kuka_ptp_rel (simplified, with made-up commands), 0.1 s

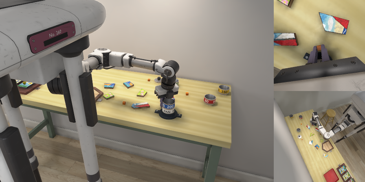R joints -12 83 92 109 -76 -99 39, 613 -293 18, 14 13 -98, 70 -72 0, 13. Torso joints 608. Base. Camera -368 -522 663, 81 31 -49, 35 -94 -1

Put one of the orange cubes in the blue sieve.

PTP_REL {A1 0.00, A2 0.31, A3 -0.52, A4 0.13, A5 -0.46, A6 -0.40, A7 -0.02}
GRIP(8.3)
